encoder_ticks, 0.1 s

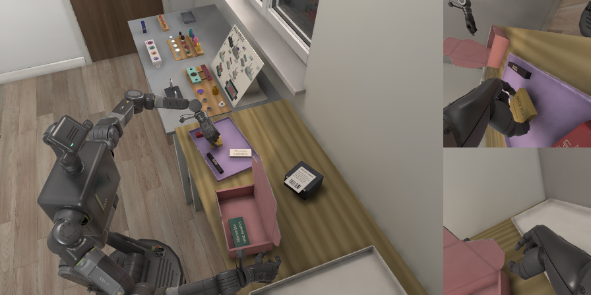R joints 58 29 -36 63 71 -45 42, 703 -172 1084, 22 81 -55, 97 -26 0, 14, tips 15 26 124, 15 67 125, 7 43 74, -10 40 66, -22 39 59. L joints 9 75 -18 79 119 -53 -108, 441 514 929, 46 13 -88, -27 96 0, 40, tips 15 -9 124, 15 -83 126, 7 -43 64, -10 -41 57, -22 -41 52. Torso joints 374. Base. Camera 590 -699 2304, -6 65 -76, 100 7 -2
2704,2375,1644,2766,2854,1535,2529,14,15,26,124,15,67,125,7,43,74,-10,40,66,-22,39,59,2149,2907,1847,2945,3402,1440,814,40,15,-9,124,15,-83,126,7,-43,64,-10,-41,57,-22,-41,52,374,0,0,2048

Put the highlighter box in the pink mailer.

2704,2376,1644,2766,2855,1535,2529,14,15,26,124,15,68,125,7,43,74,-10,40,66,-21,39,59,2142,2946,1867,2975,3419,1431,843,25,16,-24,124,16,-69,124,7,-44,63,-11,-42,57,-21,-41,51,374,0,0,2048
